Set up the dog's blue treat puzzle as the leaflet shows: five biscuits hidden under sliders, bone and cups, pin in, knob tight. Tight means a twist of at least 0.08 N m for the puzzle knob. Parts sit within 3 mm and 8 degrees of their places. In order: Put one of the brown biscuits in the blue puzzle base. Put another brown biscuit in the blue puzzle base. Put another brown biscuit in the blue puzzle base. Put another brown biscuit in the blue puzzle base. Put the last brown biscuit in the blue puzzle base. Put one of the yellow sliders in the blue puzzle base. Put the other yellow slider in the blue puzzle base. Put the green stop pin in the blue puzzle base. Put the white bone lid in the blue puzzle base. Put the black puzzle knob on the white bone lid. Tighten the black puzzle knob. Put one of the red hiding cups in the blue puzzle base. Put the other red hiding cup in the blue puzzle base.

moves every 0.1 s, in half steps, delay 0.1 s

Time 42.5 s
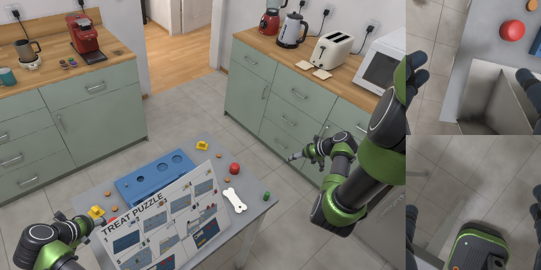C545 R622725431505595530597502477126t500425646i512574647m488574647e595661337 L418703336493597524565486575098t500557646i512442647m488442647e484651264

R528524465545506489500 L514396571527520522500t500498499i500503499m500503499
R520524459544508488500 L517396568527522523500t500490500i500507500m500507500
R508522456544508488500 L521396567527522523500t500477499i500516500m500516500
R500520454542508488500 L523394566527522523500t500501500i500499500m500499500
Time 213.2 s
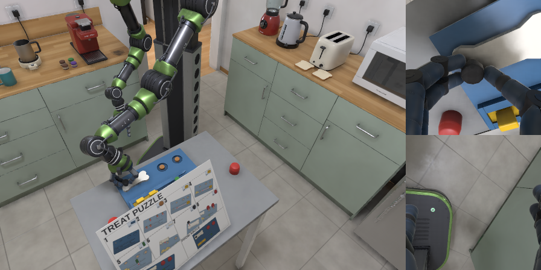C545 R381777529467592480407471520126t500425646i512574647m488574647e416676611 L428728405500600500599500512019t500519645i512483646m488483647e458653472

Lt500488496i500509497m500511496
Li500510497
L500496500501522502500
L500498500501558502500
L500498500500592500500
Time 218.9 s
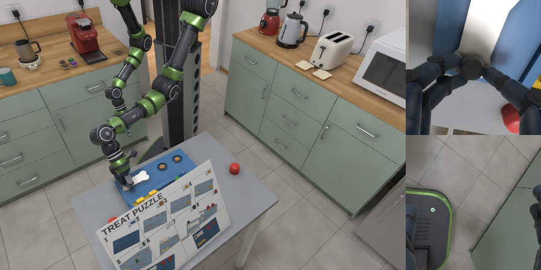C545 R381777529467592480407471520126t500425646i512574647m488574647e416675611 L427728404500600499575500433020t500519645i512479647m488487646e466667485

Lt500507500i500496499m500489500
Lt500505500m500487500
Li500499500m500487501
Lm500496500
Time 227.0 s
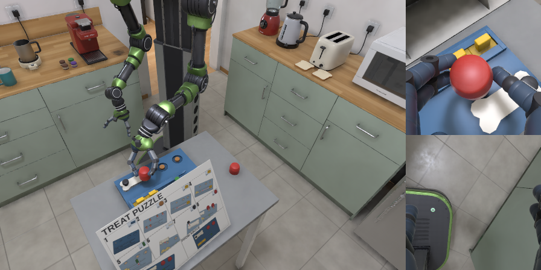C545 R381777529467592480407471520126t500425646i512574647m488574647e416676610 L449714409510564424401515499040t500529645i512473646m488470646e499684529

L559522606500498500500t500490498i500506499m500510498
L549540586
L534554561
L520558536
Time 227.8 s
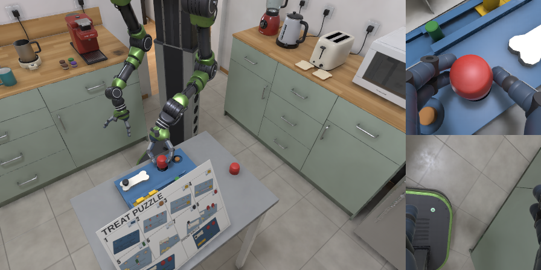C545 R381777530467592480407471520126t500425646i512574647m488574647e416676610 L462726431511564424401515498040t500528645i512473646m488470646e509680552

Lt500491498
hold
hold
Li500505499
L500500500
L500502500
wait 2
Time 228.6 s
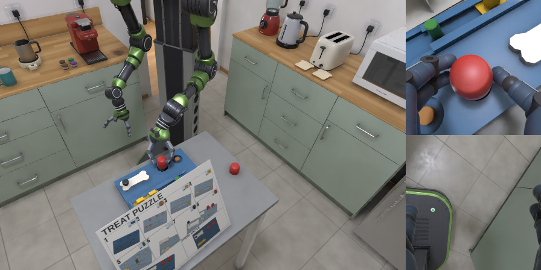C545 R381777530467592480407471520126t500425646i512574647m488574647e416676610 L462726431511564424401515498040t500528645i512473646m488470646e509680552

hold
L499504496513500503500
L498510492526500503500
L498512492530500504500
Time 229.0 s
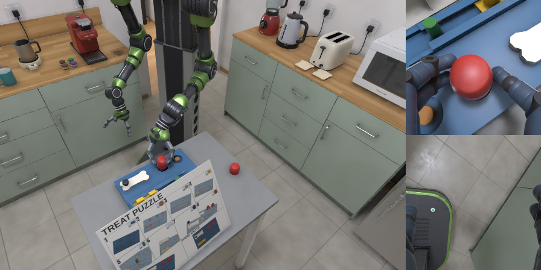C545 R381777530467592480407471520126t500425646i512574647m488574647e416676610 L462727431511567427401515499040t500528645i512473646m488470646e509681551

L500514494524500504500
L500512494
L502508493
L502506493500500500500
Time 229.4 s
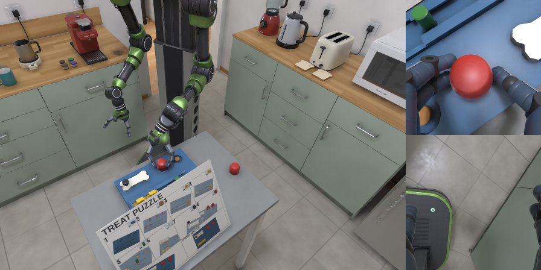C545 R381777529467592480407471520126t500425646i512574647m488574647e416676610 L462730430510576436401513501040t500528645i512473646m488470646e506682546

L501504498496500499500
L501506502487500497500
L500510506480500495500
L498512509476500496500
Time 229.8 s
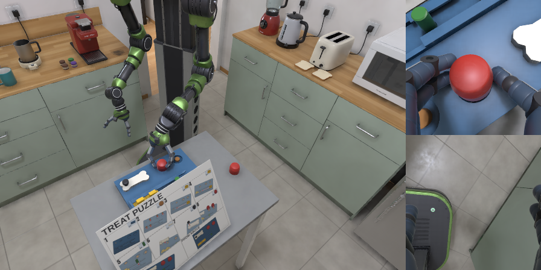C545 R381777530467592480407471520126t500425646i512574647m488574647e416676610 L462730430510573433401514500040t500528645i512473646m488470646e506682546

L499514511476500496500
L500508506483500499500
hold
L501498502496500499500
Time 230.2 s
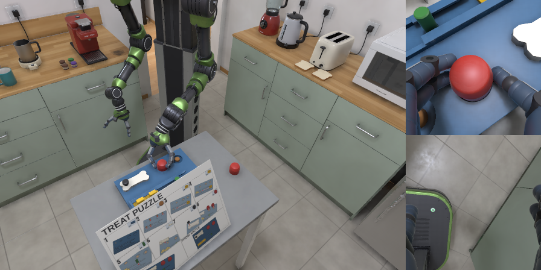C545 R381777530467592480407471520126t500425646i512574647m488574647e416676610 L462732431512565425401515498039t500528645i512473646m488470646e509681550

hold
hold
hold
Lt500496499i500503499m500505499
Lt500501500i500501500m500501500
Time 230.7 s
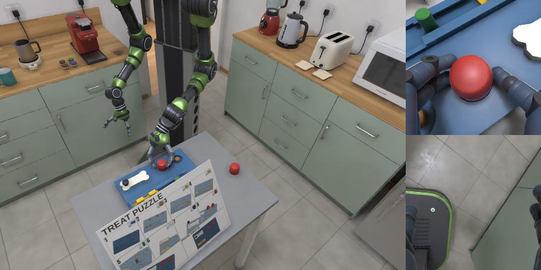C545 R381777530467592480407471520126t500425646i512574647m488574647e416676610 L462732431512564424401516498040t500528645i512473646m488470646e509681551

Lt500502500i500498500m500498500
Lt500502500i500497500m500497500
Lt500503500i500495500m500496500
Lt500506500i500493500m500494500
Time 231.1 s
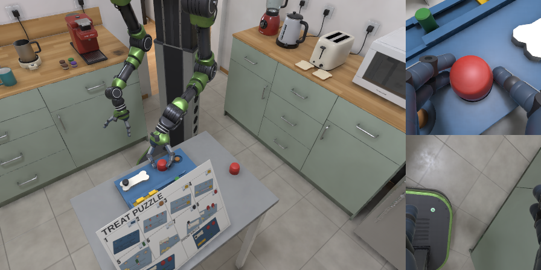C545 R381777530467592480407471520126t500425646i512574647m488574647e416676610 L462732431512564424401516498044t500531645i512471646m488468647e509681551

Li500494500m500497500
hold
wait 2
L500494500t500501500i500499500
L500482500
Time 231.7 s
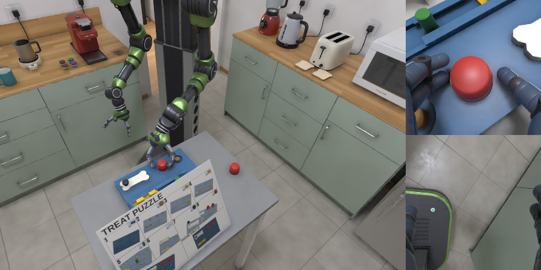C545 R381777530467592480407471520126t500425646i512574647m488574647e416676610 L462732431512564424401516498055t500536645i512465646m488464647e509681551

L501466502
L501452502
L507448502500498500500t500502500i500497500m500498500
L517452501500492500500
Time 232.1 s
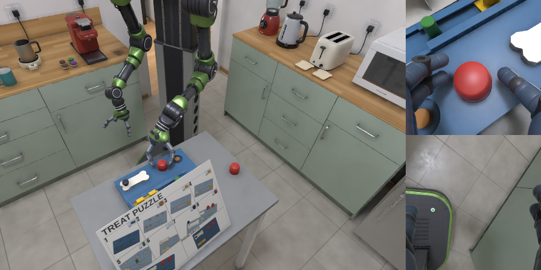C545 R381777530467592480407471520126t500425646i512574647m488574647e416676610 L462726431512564424401516498056t500537645i512465646m488464647e509680551

L538464502500482500500
L564478505498470499500
L587488505498460499500
L597492504497456497500
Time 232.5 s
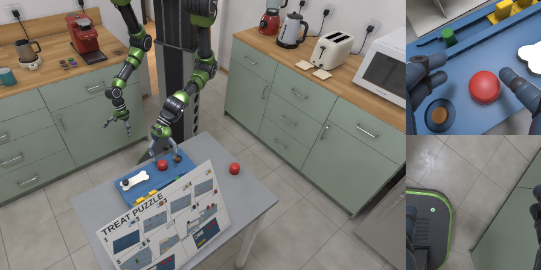C545 R381777530467592480407471520126t500425646i512574647m488574647e416676610 L467721431518564425402516490059t500538645i512462646m488462646e510680553

L601492503497454497500
L601494505497454497500
L603496504497452497500
L603500504497452497500
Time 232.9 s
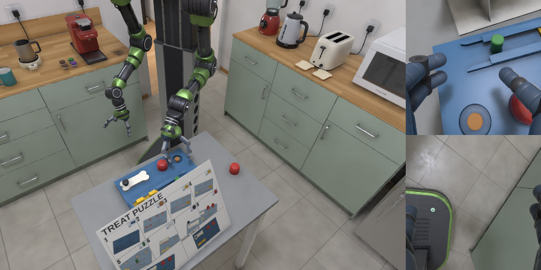C545 R381777530467592480407471520126t500425646i512574647m488574647e416676610 L484719432537562431408516465059t500539645i512462646m488462646e509679557

L602502502497452497500
L602504502497452497500
L602506502497452497500
L602510502497452497500
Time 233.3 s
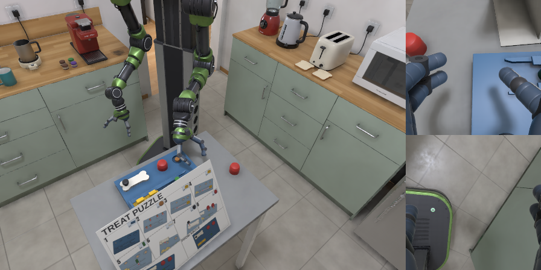C545 R381777530467592480407471520126t500425646i512574647m488574647e416676610 L504720432558561445423517438059t500539645i512462646m488462646e505679557

L602512502497452497500
L604514502499454496500
L604516502499454496500
L604518502499454496500
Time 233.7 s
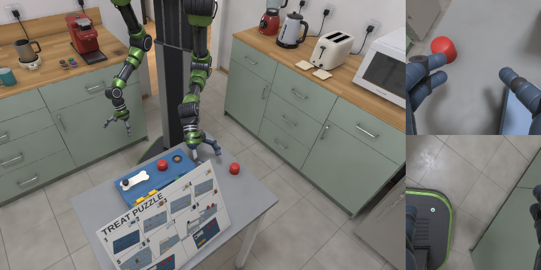C545 R381777530467592480407471520126t500425646i512574647m488574647e416676610 L519721433570560460440517421059t500539645i512462646m488462646e502680554

L602518500497454497500
L600520501498454499500
L584522501498462499500
L559528502499472498500
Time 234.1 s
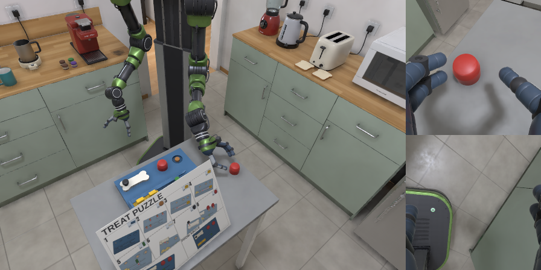C545 R381777530467592480407471520126t500425646i512574647m488574647e416676610 L539725433579558481466516407059t500539645i512462646m488462646e498682545

L532526501
L515518500
hold
hold
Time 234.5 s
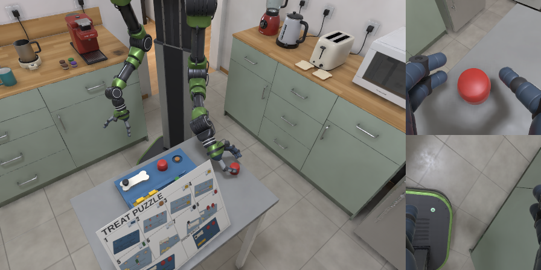C545 R381777529467592480407471520126t500425646i512574647m488574647e416676610 L545729433581558489475516405059t500539645i512462646m488462646e498683542

hold
L497516503
L495532504
L495544504
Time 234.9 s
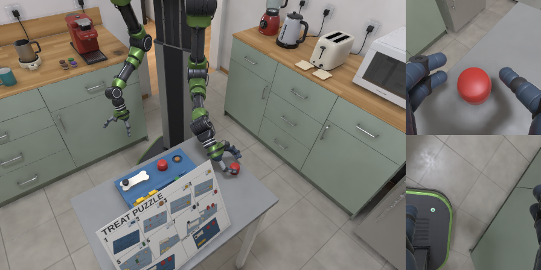C545 R381777530467592480407471520126t500425646i512574647m488574647e416676610 L545730434581557489475516405059t500539645i512462646m488462646e498683542

L499542502t500496500i500504500m500504500
L499530502t500493500i500507500m500507500
L501516502t500496500i500503500m500503500
L500506500t500498500i500502500m500502500
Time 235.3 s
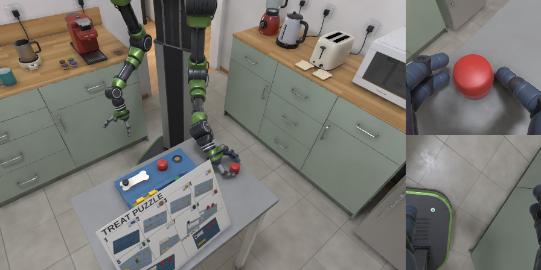C545 R381777529467592480407471520126t500425646i512574647m488574647e416676610 L544737434581557489475516405051t500534645i512466646m488466647e498683541

Lt500496500i500505500m500505500
Li500505500
Lt500496500m500505500
Lt500498500i500501500m500501500
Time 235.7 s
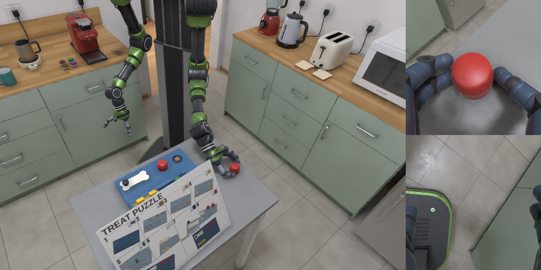C545 R381777530467592480407471520126t500425646i512574647m488574647e416676610 L544737434581557489475516405044t500531645i512470646m488469647e498683541

Lt500494499i500503500m500505499
L495490504t500489498i500507499m500509498
L485472504500504500500t500488497i500508498m500511497
L459460509500512500500t500487497i500509498m500513497
L427456514500524500500i500509498
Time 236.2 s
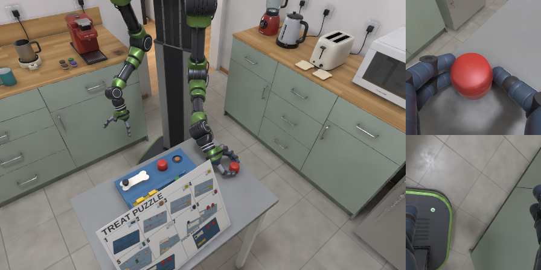C545 R381777529467592480407471520126t500425646i512574647m488574647e416676610 L543736434581558488474516405041t500529645i512472646m488470647e498683542

L399460518500532500500m500513497
L385462520500538500500
L381466521500540500500
L379470520500542500500
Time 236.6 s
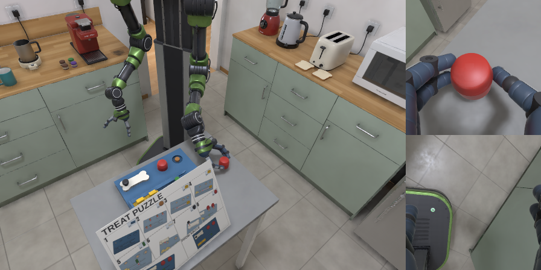C545 R381777530467592480407471521126t500425646i512574647m488574647e416676610 L529729436578557475460516410040t500529645i512473646m488470646e501681551

L377476520498542501500
L377482520500542500500
L375488521500542500500
L375492521501542502500
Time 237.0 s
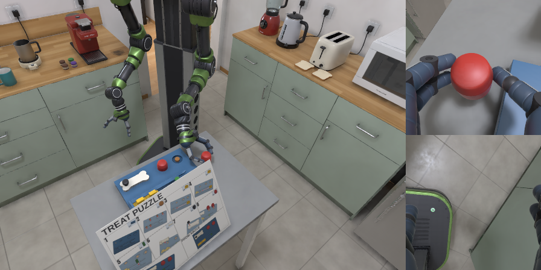C545 R381777530467592480407471520126t500425646i512574647m488574647e416676610 L508724439570557457439516422040t500529645i512473646m488470646e509679557

L377496520501542502500
L381500519501540502500
L400508516500534500500
L430518511500524500500
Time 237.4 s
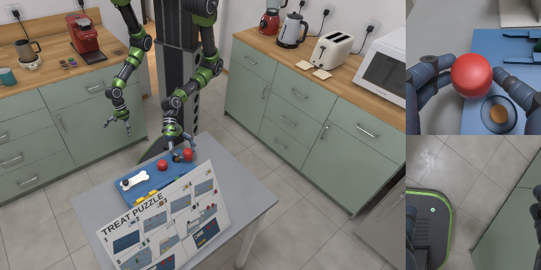C545 R381777530467592480407471520126t500425646i512574647m488574647e416676610 L487723442558557442422516439040t500529645i512473646m488470646e517678556

L460522507
L482516503501506502500
hold
hold
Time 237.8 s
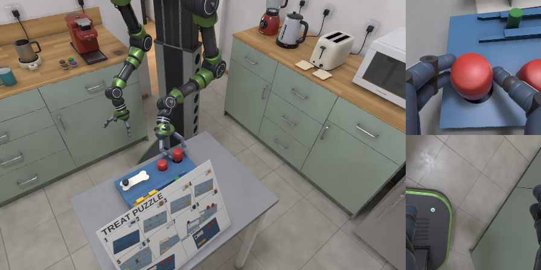C545 R381777530467592480407471520126t500425646i512574647m488574647e416676610 L478726444551557436416516448040t500529645i512473646m488470646e520678553

hold
hold
L501504498511500509500
L503508495521500517500
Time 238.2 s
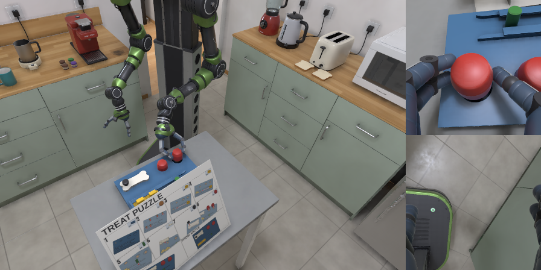C545 R381777530467592480407471520126t500425646i512574647m488574647e416676610 L478727444550559437416516448040t500529645i512473646m488470646e519678553

L500512494524500518500
L499512496519500515500
L503512495
L506508492
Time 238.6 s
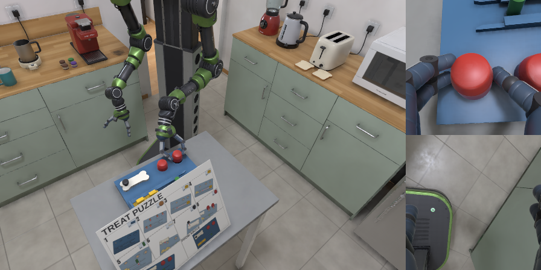C545 R381777530467592480407471520126t500425646i512574647m488574647e416676610 L478729443545570444415514450040t500529645i512473646m488470646e516679554

L507506494500500500500
L503506497497500497500
L501508502492500492500
L497510505484500486500
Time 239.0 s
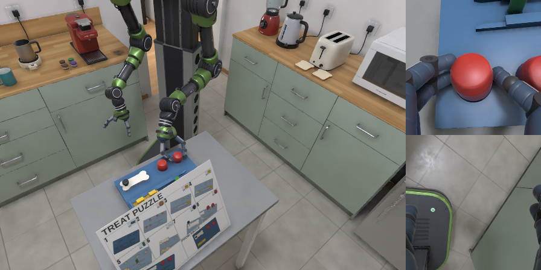C545 R381777530467592480407471521126t500425646i512574647m488574647e416676610 L478730442545570444415515450040t500529645i512473646m488470646e515679554

L496512507481500485500
L496512507479500485500
Lt500489497i500507499m500512498
hold
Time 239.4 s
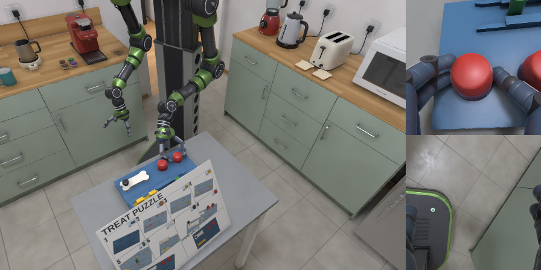C545 R381777530467592480407471520126t500425646i512574647m488574647e416676610 L478732443551559437416516448040t500529645i512473646m488470646e518679552

L498500501
hold
hold
hold
Lt500495499i500504499m500506499
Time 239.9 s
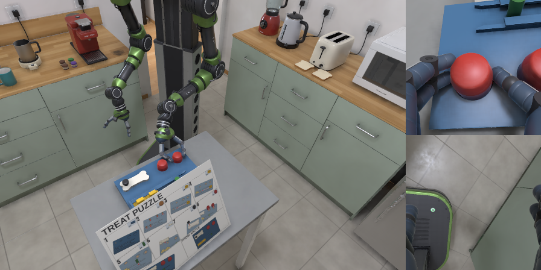C545 R381777530467592480407471520126t500425646i512574647m488574647e416676610 L477732443551558436416516448040t500528645i512472646m488470647e519679552

Lt500501500i500501500m500501500
Lt500501500i500498500m500499500
Lt500502500i500497500m500497500
Lt500503500i500496500m500496500
Lt500506500i500493500m500494500
Lm500497500
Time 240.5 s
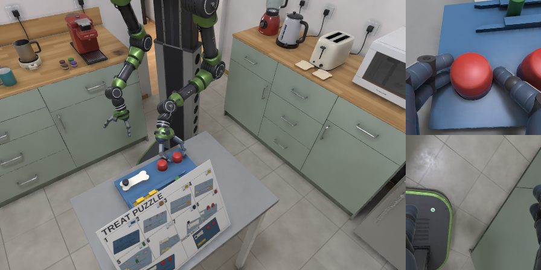C545 R381777530467592480407471520126t500425646i512574647m488574647e416676610 L477732443551558436416516448049t500533645i512468647m488466647e519679552

Li500496500
hold
hold
L500492500
L500480500
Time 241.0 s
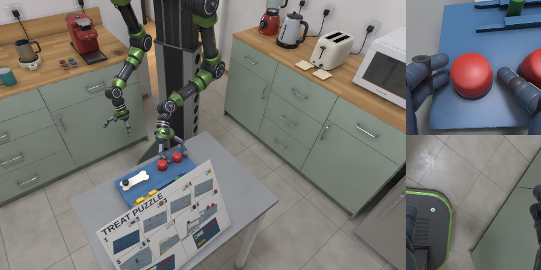C545 R381777530467592480407471520126t500425646i512574647m488574647e416676610 L477732443551558436416516448055t500536645i512465647m488464647e519679552

L501466502
L502454501
L496446501499504498500t500509501i500491500m500492500
L485440498499510498500t500517501i500483500m500484500
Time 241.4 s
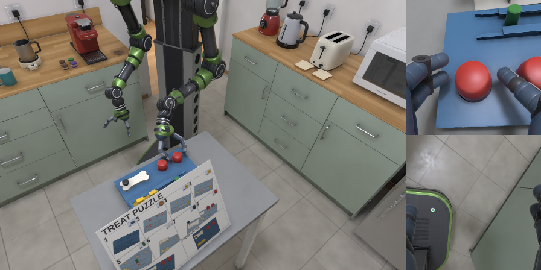C545 R381777530467592480407471520126t500425646i512574647m488574647e416676610 L477726443551558436416516448055t500536645i512464647m488464647e519678553

L466436497500520500500t500521500i500479500m500479500
L445430495500532500500
L427426493500542500500
L419424492500548500500
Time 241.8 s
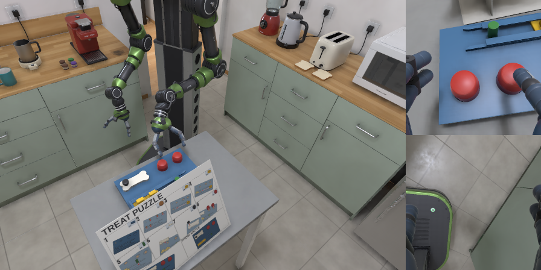C545 R381777530467592480407471520126t500425646i512574647m488574647e416676610 L471715443543558430410517459096t500557646i512444647m488444647e520678553

L417424492498548501500
L419426492498548501500t500501500
L427434493498544501500
L440446494501536502500
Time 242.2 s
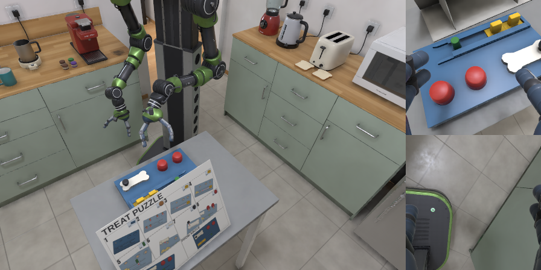C545 R381777530467592480407471520126t500425646i512574647m488574647e416676610 L455702441519557420402517488100t500559645i512442647m488442647e519679551

L459464495501524502500
L479480498500514500500
L492492500500506500500
hold
